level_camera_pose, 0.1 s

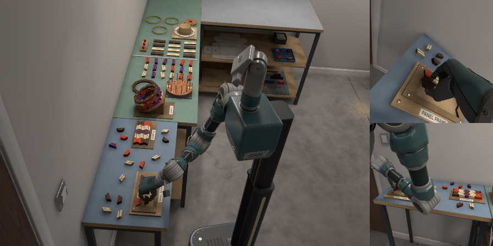R -99 1378 1001, -4 100 1, -100 -4 4, 5, tips 15 34 124, 16 62 125, 7 45 63, -10 42 56, -22 42 51. Base. Camera 1433, 4 67 74, 100 -5 0
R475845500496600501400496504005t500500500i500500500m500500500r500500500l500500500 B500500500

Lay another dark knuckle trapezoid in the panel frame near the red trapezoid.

R475844500496600501400496504000t502512496i501488497r500501499
